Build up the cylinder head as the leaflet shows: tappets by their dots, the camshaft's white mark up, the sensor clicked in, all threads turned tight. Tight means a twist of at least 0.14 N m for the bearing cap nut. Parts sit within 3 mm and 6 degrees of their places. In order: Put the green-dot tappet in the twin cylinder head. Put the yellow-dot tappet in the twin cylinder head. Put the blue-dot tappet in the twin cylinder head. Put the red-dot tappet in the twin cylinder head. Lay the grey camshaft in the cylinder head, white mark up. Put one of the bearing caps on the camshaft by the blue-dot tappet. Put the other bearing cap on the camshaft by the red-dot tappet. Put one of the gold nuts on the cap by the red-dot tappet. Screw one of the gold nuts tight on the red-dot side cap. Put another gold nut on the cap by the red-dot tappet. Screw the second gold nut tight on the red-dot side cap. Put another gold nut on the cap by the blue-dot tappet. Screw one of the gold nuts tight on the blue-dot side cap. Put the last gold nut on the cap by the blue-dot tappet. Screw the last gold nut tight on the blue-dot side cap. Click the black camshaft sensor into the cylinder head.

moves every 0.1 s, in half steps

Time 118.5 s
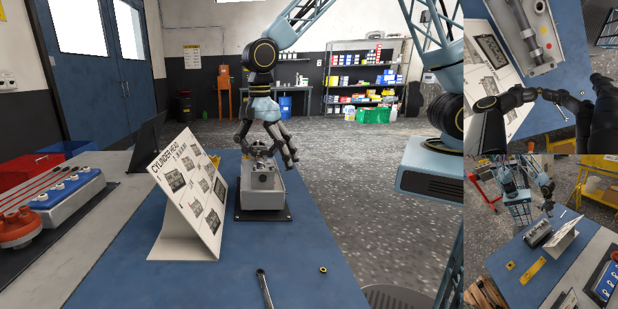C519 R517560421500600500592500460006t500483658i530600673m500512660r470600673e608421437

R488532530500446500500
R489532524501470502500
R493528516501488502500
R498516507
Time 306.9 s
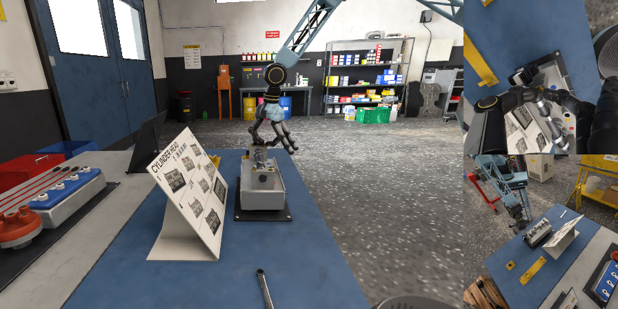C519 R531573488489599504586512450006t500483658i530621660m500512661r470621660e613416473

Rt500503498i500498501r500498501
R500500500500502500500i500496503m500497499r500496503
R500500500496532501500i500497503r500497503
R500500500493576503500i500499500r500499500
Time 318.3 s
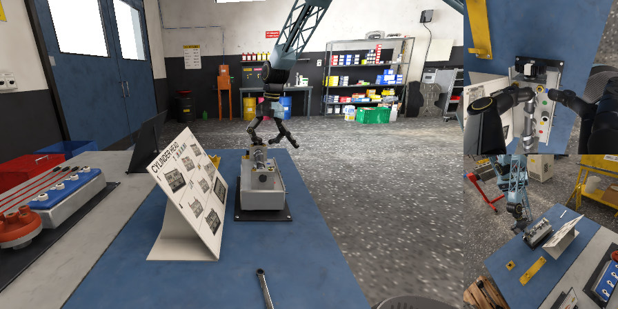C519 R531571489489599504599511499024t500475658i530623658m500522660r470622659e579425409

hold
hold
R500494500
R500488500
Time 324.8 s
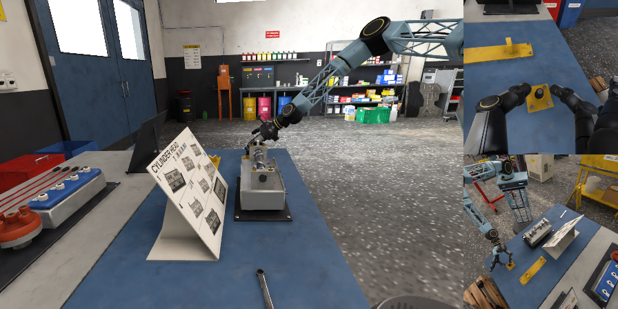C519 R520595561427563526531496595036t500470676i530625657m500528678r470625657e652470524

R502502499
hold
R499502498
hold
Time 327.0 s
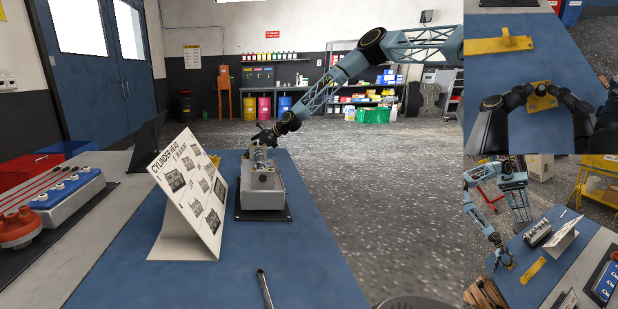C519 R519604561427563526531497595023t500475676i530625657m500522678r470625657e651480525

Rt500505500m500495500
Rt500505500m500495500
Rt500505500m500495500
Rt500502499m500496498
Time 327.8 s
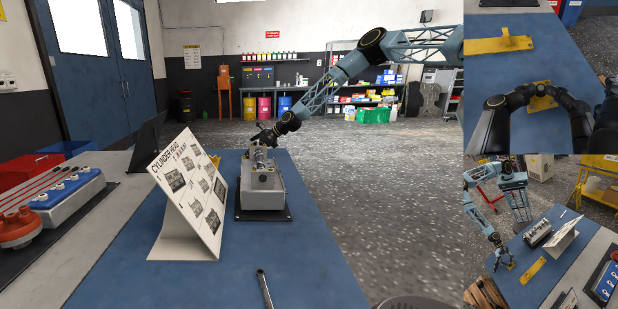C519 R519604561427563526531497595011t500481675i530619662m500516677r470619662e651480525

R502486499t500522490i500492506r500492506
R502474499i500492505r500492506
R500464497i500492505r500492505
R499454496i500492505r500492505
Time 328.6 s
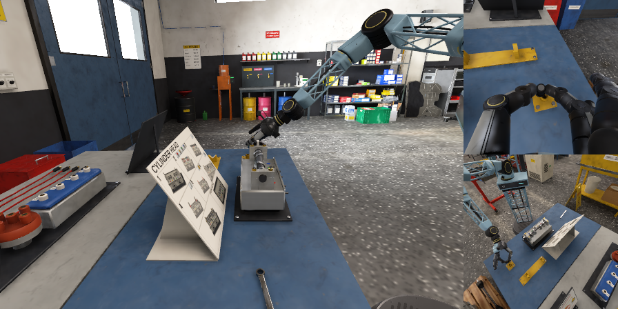C519 R520587555427563526531497595011t500482675i530600673m500516677r470602673e652461522

R510406420i500495503r500495502
R512404416
R512404413r500495502
R511406412
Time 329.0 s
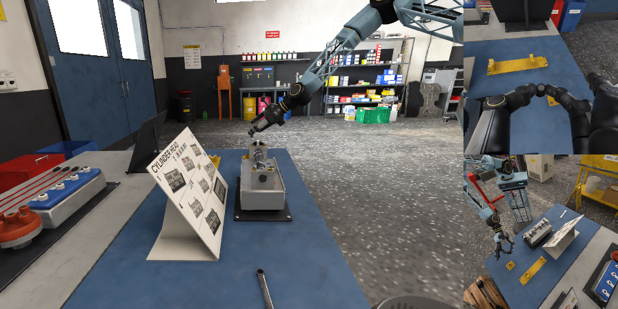C519 R523567539427563526531497595011t500482675i530595676m500516677r470597675e652439513

R511418406
R514436396
R515460385
R516480377
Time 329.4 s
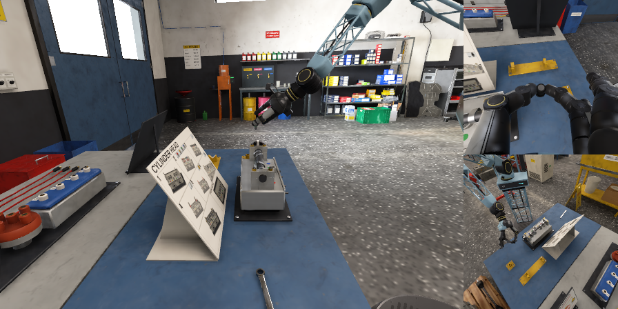C519 R526554518427563526531496595011t500482675i530595676m500516677r470595676e651421503

R517496371
R517506368
R518516370
R518528372
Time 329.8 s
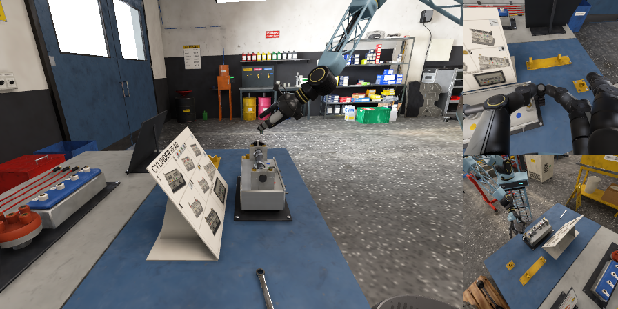C519 R530554492427563526531497595011t500482675i530595676m500516677r470595676e644416496

R516538377
R517546381
R516550387
R514552399
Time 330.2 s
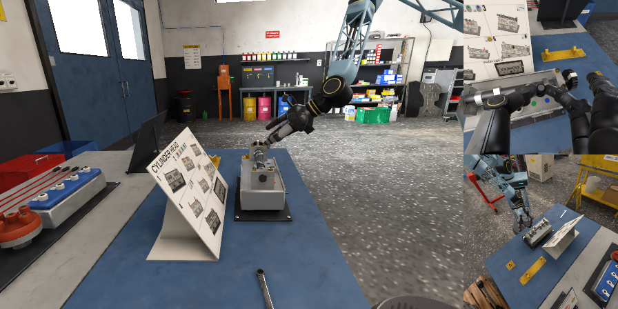C519 R534563468427563526531497595011t500482675i530595676m500516677r470595676e631422494

R511548422
R508540450499500498500
R504528473
R501514489
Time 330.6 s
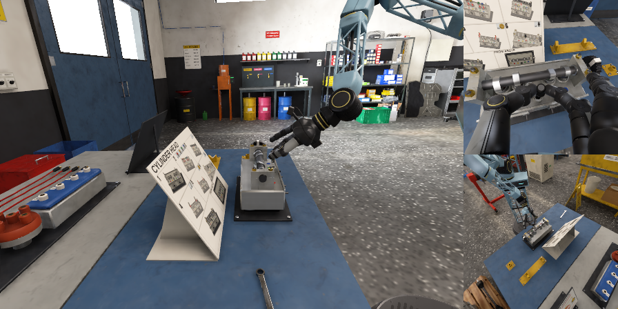C519 R536571456427563526531497595011t500482675i530595676m500516677r470595676e620431494

R500506497
hold
hold
hold
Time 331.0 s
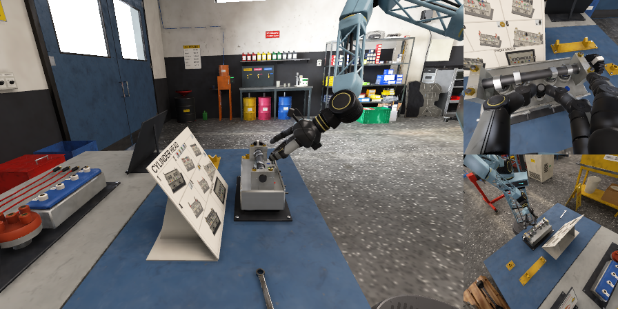C519 R536572456427564526531497595011t500482675i530595676m500516677r470595676e620432494

R500504500
R500508500
R500516500
R498520501
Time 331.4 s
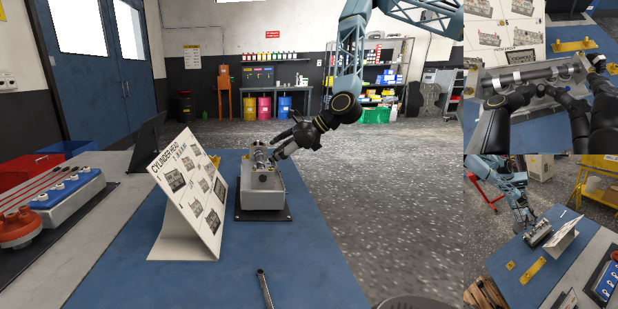C519 R536574456427564525531497595011t500482675i530595676m500516677r470595676e619434494

R500524500
R501522502
R500520500
R500516500
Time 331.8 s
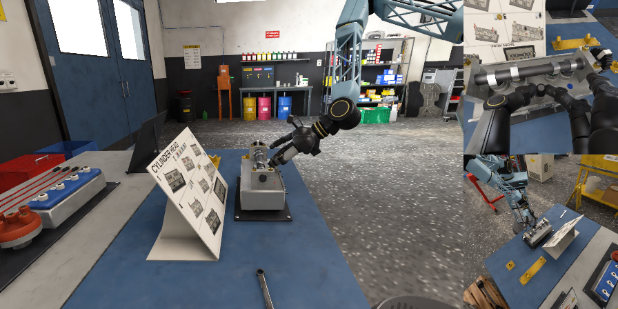C519 R536578456427564526531497595011t500482675i530595676m500516677r470595676e617439496

R502514499
R502512499
R502512499
R500516500
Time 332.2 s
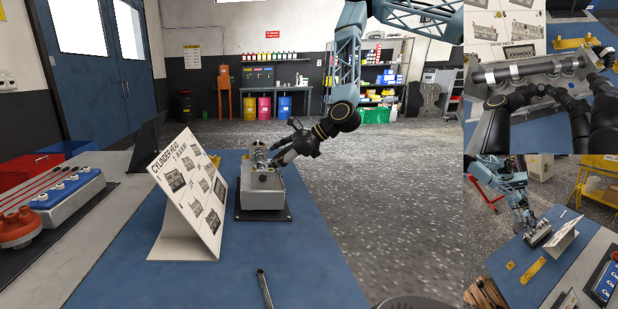C519 R536579456427563526531497595010t500482675i530595676m500516677r470595676e616441497

hold
hold
R503514500
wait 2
R503512500
R503508500
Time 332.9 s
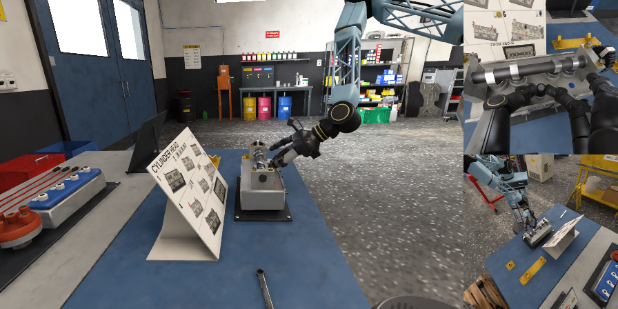C519 R535580456427563526531497595010t500482674i530595676m500516677r470595676e616441497

R503504500
R503500500
R503498500
R502496499
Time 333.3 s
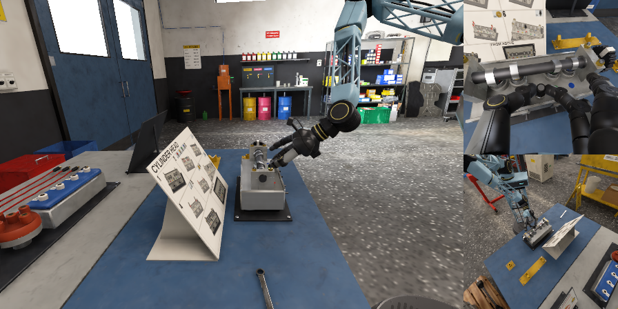C519 R536579456427563526531497595011t500482675i530595676m500516677r470595676e616440496

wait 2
R502498499t500511496m500482493
R503500500t500499500m500499500
R503502500m500501500
R500502500
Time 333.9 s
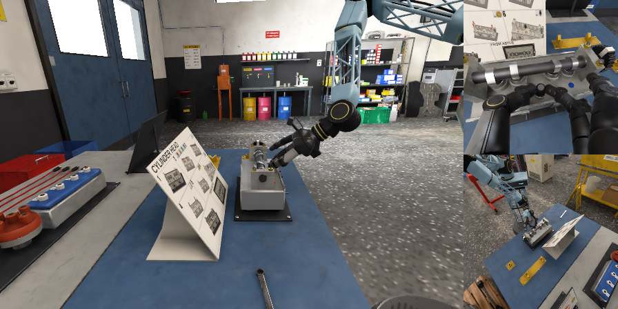C519 R536579456427563526531497595014t500480675i530595676m500517678r470595676e616440496

R500496500t500500499m500500499
R500486500t500499500m500500499
R500476500t500495500i500502499m500505500r500502499
R502466499t500490500i500515492m500511500r500515492
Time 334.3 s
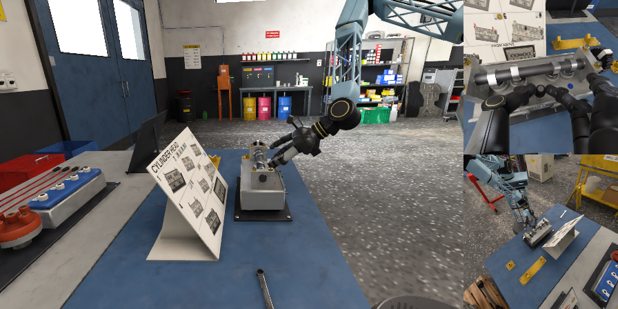C519 R536577456427564526531497595017t500478675i530595676m500519677r470595676e617437496

R507456497t500486500i500517491m500513500r500517491
R515446496t500486500i500520488m500513500r500516490
R525440493t500487501i500515489m500512501r500515489
R532434489t500490501i500511491m500510501r500513490
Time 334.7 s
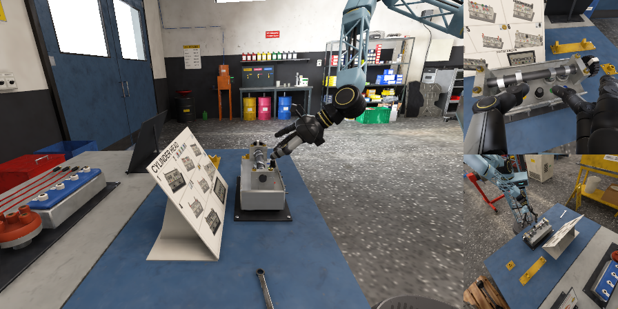C519 R538567455427564526531497595047t500464675i530616664m500534678r470614665e623426492

R537434488i500508493
R538438487r500505496
R532450489t500498500r500502498
R522464492
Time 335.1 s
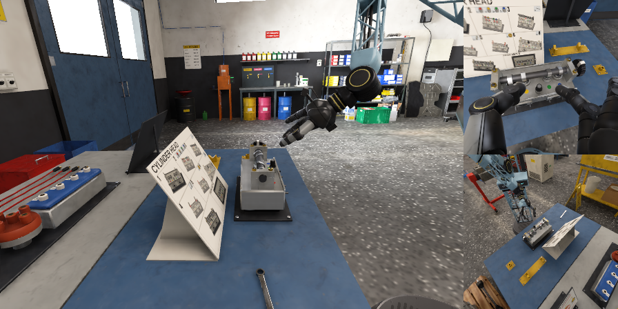C519 R546554452427564526531497595059t500458676i530624658m500540678r470624658e631412486

R512480496i500501499
R504492499
R500496500
hold
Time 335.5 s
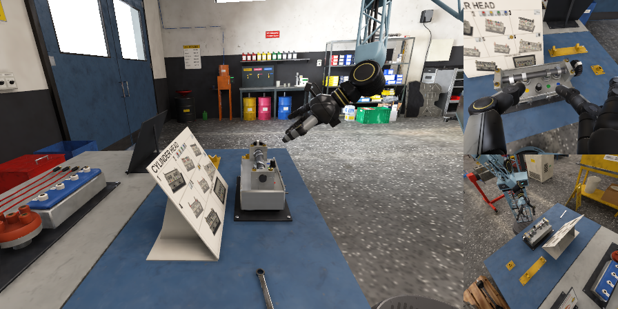C519 R548552452427564526531497595059t500457676i530625657m500540678r470624657e634409484

hold
hold
hold
hold
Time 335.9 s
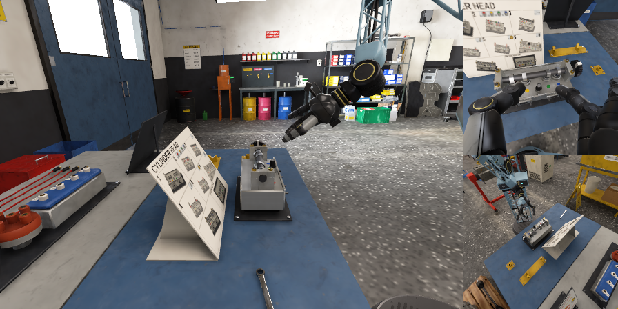C519 R547551452427564526531497595059t500457676i530625657m500540678r470624657e634409484

hold
hold
hold
hold
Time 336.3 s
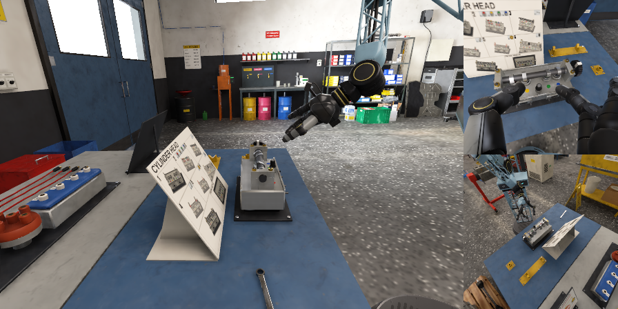C519 R547551452427564526531497595059t500457676i530625657m500540678r470624657e634409484

done
